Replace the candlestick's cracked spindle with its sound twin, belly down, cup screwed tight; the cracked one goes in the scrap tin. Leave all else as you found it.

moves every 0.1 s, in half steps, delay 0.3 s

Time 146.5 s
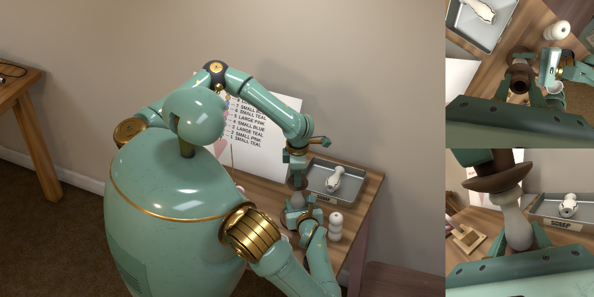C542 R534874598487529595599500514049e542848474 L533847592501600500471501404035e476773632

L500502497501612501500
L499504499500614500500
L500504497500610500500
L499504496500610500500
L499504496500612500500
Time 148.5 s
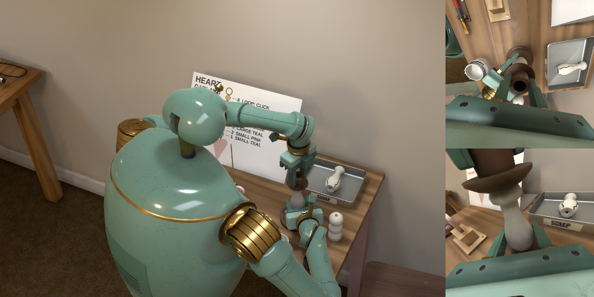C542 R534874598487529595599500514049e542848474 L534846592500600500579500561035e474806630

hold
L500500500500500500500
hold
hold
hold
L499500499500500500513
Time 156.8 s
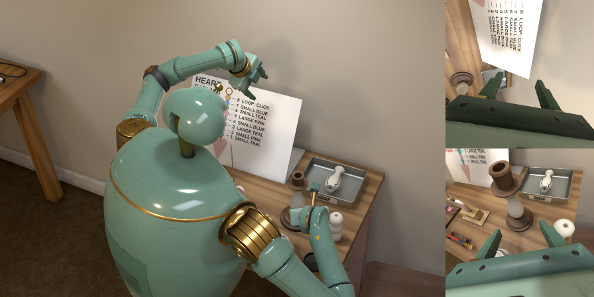C542 R538859572497567575600500504079e549837460 L508801653539584537553446566068e428789656

hold
hold
hold
hold
hold
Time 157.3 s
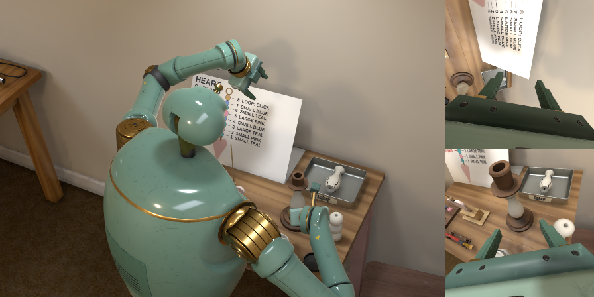C542 R538859572497567575600500504079e549837460 L508801653539584537553446566068e428789657

done
